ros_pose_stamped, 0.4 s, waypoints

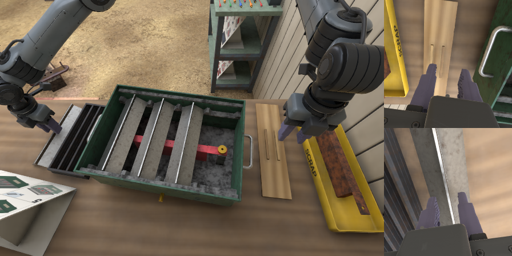R 249 -516 48, 0 0 -100, -8 -100 0, 30. L 309 241 223, 1 0 -100, -9 -100 0, 34. Base. Camera 558 24 640, -51 -6 -86, -9 100 -1
right_pose: {position: {x: 0.2493, y: -0.5160, z: 0.0479}, orientation: {x: -0.999, y: 0.042, z: 0.000, w: 0.001}}
right_gripper: {position: 0.0296}
left_pose: {position: {x: 0.3093, y: 0.2408, z: 0.2230}, orientation: {x: -0.999, y: 0.045, z: -0.003, w: 0.000}}
left_gripper: {position: 0.0340}
base: {forward: 0.0000, left: 0.0000, turn_left: 0.000}

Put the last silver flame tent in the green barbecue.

right_pose: {position: {x: 0.2488, y: -0.5168, z: 0.0337}, orientation: {x: -0.999, y: 0.042, z: 0.000, w: 0.000}}
right_gripper: {position: 0.0000}
left_pose: {position: {x: 0.3095, y: 0.2407, z: 0.2230}, orientation: {x: -0.999, y: 0.045, z: -0.003, w: 0.000}}
